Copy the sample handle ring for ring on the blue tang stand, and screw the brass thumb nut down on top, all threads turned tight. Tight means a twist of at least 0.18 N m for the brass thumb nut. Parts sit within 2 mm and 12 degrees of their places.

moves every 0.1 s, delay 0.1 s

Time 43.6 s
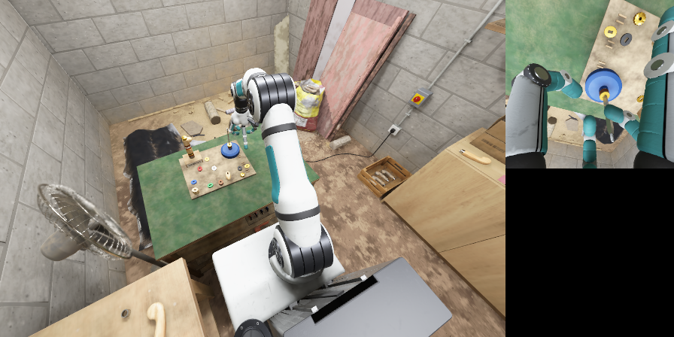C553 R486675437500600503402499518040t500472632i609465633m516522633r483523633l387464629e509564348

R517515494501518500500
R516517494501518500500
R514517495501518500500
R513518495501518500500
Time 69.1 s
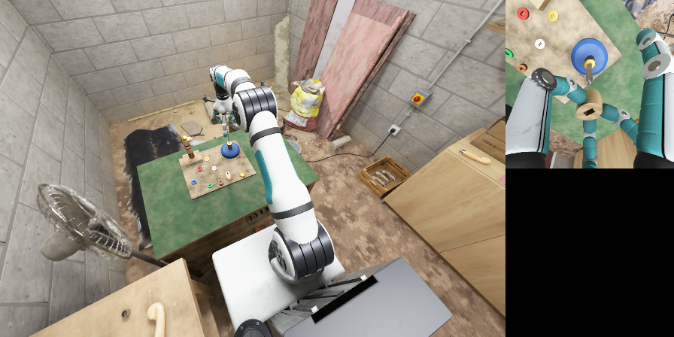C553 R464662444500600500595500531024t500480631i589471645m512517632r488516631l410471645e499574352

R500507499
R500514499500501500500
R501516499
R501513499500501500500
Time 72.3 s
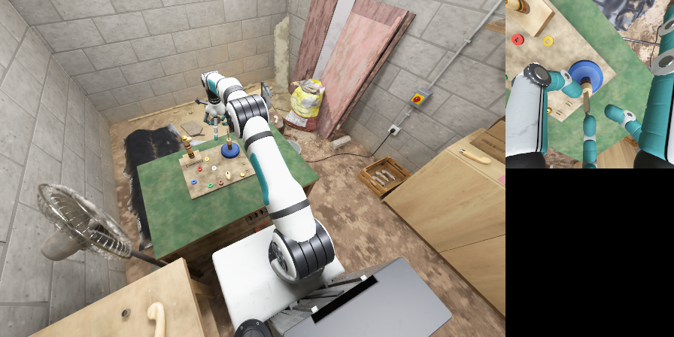C553 R450669450497600509596501529040t500472633i611464631m517523633r484523633l387464629e493583354

R468539512511500505500
R472543510511500505500
R478547508510499504500
R484548506508499504500
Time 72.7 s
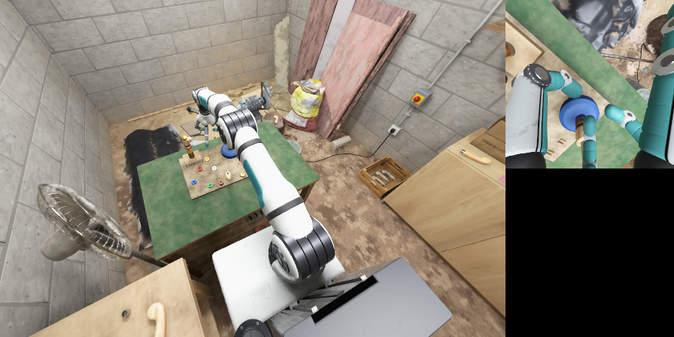C553 R435686456491597523595502530040t500472633i613463629m517523633r484523633l387464629e487595355

R491541503506500503500
R497530501504500502500
R500516500
R501505499
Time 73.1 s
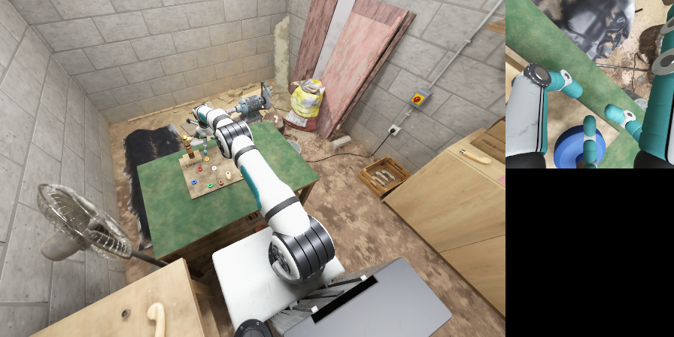C553 R429704458488594531595502531040t500472633i613463629m517523633r484523633l387464629e484606356

R502500499
hold
hold
hold
R502505499
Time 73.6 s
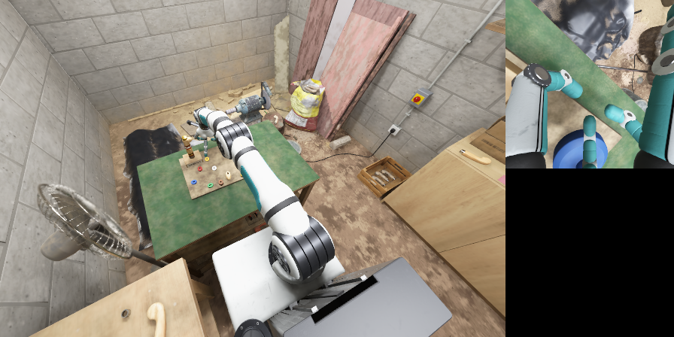C553 R429705458487594532595503531040t500472633i613463629m517523633r484523633l387464629e484607356

R502510499
R501512499
R501510500
R502509499
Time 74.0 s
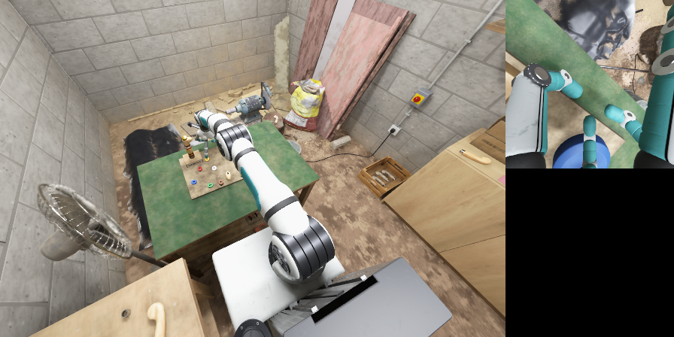C553 R429709458487594532595503531040t500472633i613463629m517523633r484523633l387464629e484610356

R502506499
hold
R502501497
R504501493
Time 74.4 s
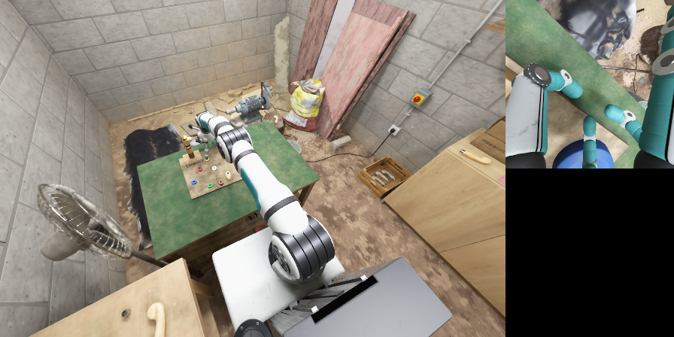C553 R429712458487594532595503531040t500472633i613463629m517523633r484523633l387463629e484612357

R506500489501500500500
R507500487
R508500486
R508500486
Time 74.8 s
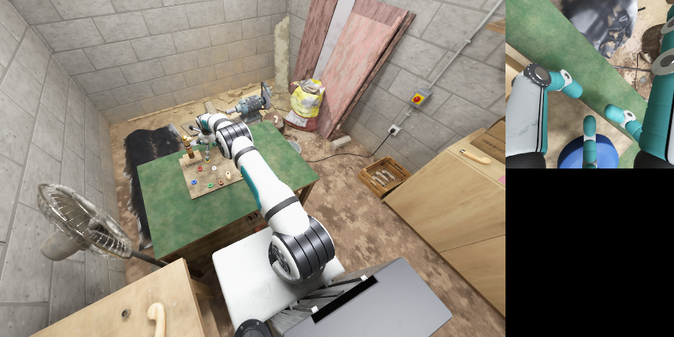C553 R431712455487594532595503531040t500472633i613463629m517523633r484523633l387463629e484605356

R508500486
R507500487l501501501
R506500488
R505500492
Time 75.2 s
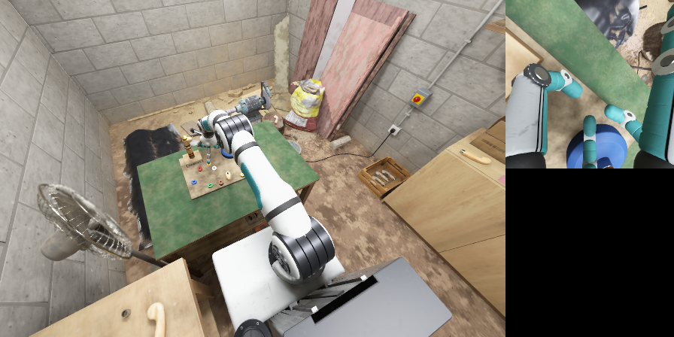C553 R434712449487594532595503531040t500472633i613463629m517523633r484523633l387463629e485597355

R503500496
R502497498
R501491499501499500500l500501500
R501480499500496499500
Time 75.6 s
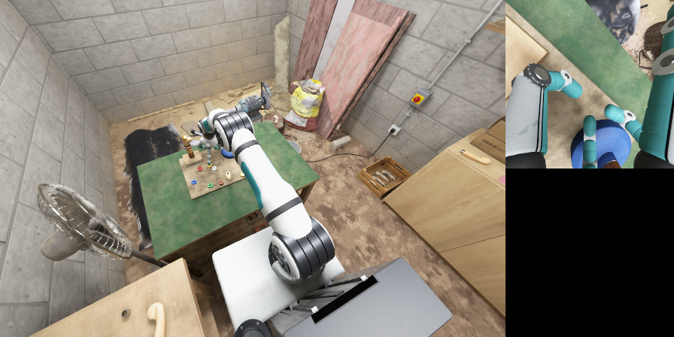C553 R435712447487594532595503531040t500472633i613463629m517523633r484523633l388463629e485595354

R501470499498492499500
R502465499497487499500l499499499
R502463498496484498500
R502464498496483497500
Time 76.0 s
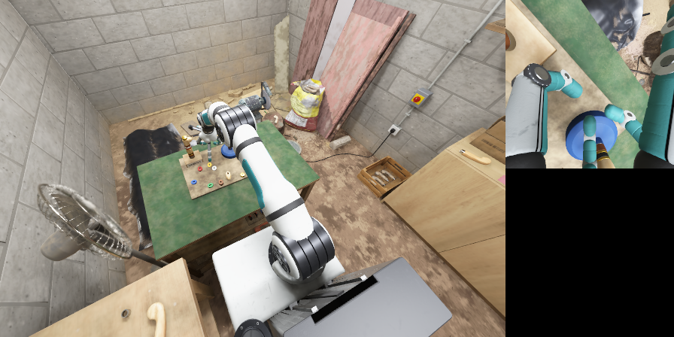C553 R435701447485595528591502542040t500472633i613463629m517523633r484523633l388464629e487588353

R501466497496482497500
R501468495495482497500
R501469495496482496500
R501470494496482496500
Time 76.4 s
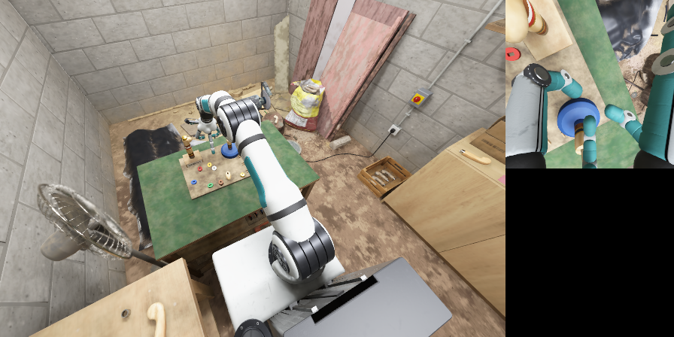C553 R435686445483597518576502565040t500472633i613463629m517523633r484523633l387463629e489583352

R501471492496483496500
R501472490497483496500
R501473487497483496500
R501476483498483495500
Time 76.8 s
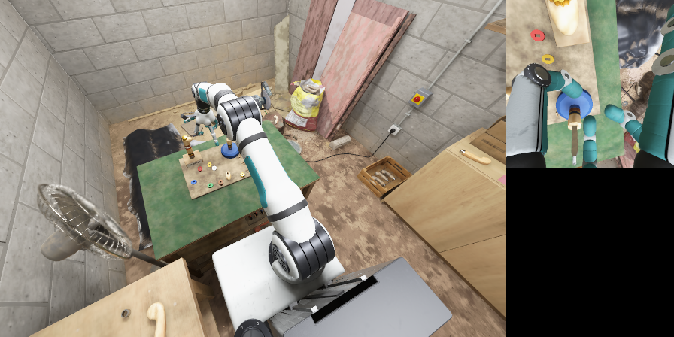C553 R435674442486599509556501583040t500472633i613463629m517523633r484523633l387463629e489580350

R501480480498482495500
R501491475498482495500
R501504473498483495500
R501517474499483495500
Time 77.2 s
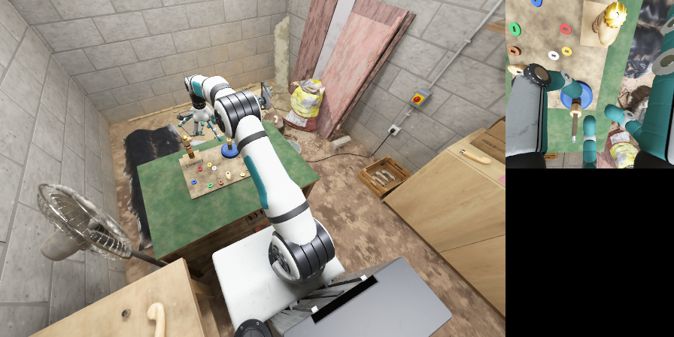C553 R435666433492600503532500595040t500472633i613463629m517523633r484523633l387463629e489574346

R501526478499483495500
R501536482499486496500
R501544485500491497500
R502549487500496499500
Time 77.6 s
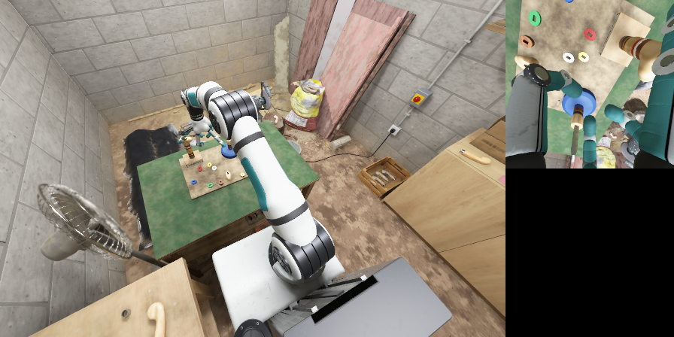C553 R434677423499600500508500600040t500472633i613463629m517523633r484523633l387463629e486573344

R501550490500499500500
R501550493
R501549495
R501541497
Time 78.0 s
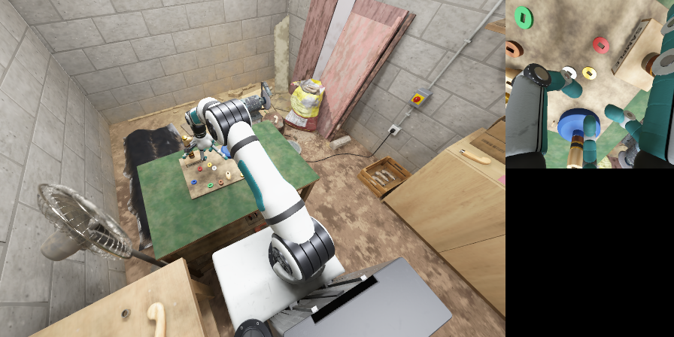C553 R435700419500600500504500600040t500472633i613463629m517523633r484523633l387463629e482582347

R501530498
R501515499
R501504499
hold
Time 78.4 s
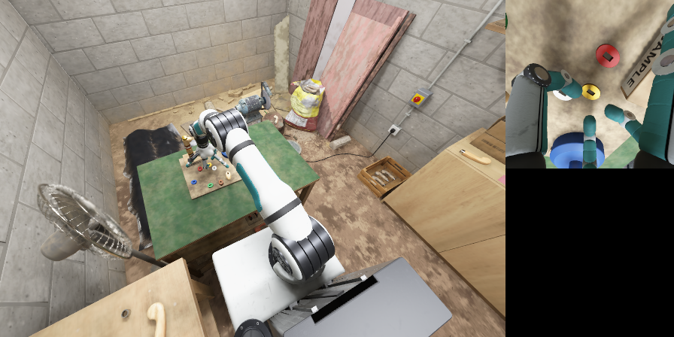C553 R435714418500600500504500600040t500472633i613463629m517523633r484523633l387463629e480590350

hold
R501504500
R501509500
R501512500
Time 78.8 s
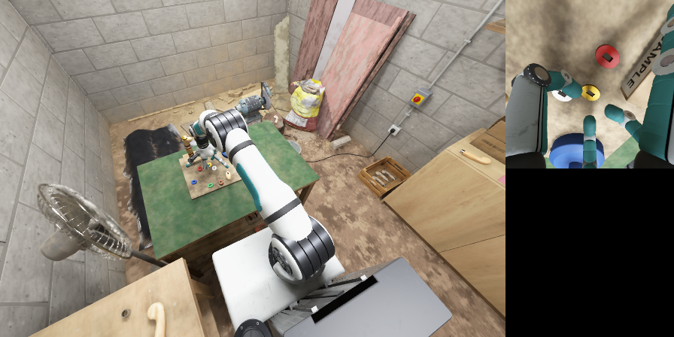C553 R434715418500600500504500600040t500472633i613463629m517523633r484523633l387463629e480591350

R501511500
R501509499
R501505500t500502500m499498500r501499500
R501502500t500506500m497496500r503496500
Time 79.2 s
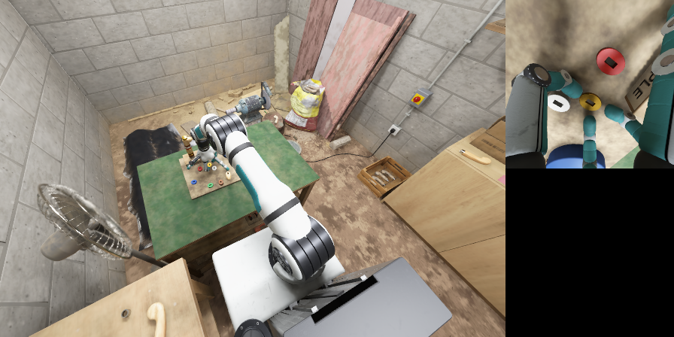C553 R434720418500600500504500600040t500472633i613463629m517523633r484523633l387463629e480595351

R501501499t500509500m495493500r505493500
R501500499t500510500m493491500r506491500
Rt500501499m499498499r501499499l501501501
Rt500502498i497501503m498498498r502498498l504502504
